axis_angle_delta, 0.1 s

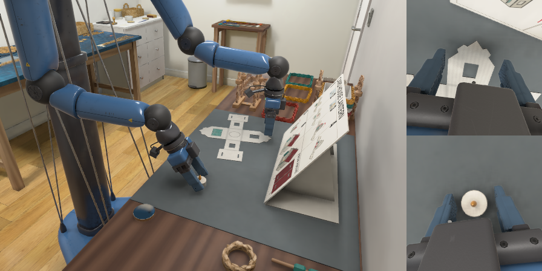R 480 -123 21, 53 12 -84, 22 -98 0, 58. L 596 236 52, -1 0 -100, 22 -98 0, 82. Base. Camera 755 -755 568, -34 80 -50, 92 40 2

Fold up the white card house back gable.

right position: 0.0 0.0 0.0; gripper: 5.5
left position: 0.6 0.1 -0.3; rotation: 0.08 -1.00 0.00 0.5; gripper: 7.9
base: 0.0 0.0 0.0
